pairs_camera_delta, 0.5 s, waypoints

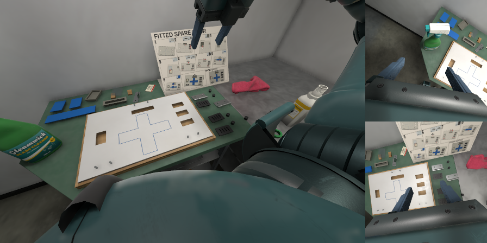R 69 -226 341, -18 25 95, 92 -30 25, 70. L -448 9 134, -30 30 91, 78 -47 41, 105. Base. Head -31 49. Camera 417, 0 -65 -76

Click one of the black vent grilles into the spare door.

R: position x=+0 y=+0 z=+0 rotation rx=-0.1 ry=+0.0 rz=+0.1 | L: position x=+0 y=+0 z=+0 | base forward=-31 left=+19 turn_left=-3.7
